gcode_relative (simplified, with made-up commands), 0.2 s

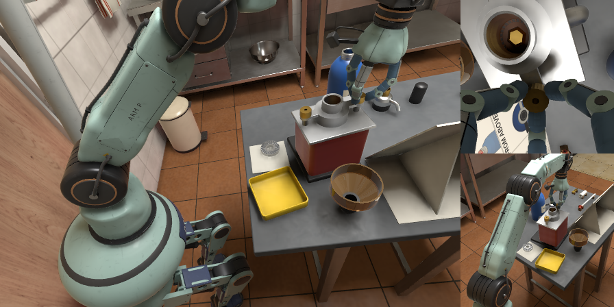R 548 -108 205, -17 5 -98, 90 42 -14, 19, tips 0 -19 147, 15 8 146, -15 9 145. Base. Camera 150 -438 583, 15 66 -73, 89 -41 -20

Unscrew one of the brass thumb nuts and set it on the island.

G91 G1 X-1.3 Y-0.4 Z0.5 A3.7 B-1.6 C23.8 S4.3
M100 (middle) -1.4 -0.3 1.3
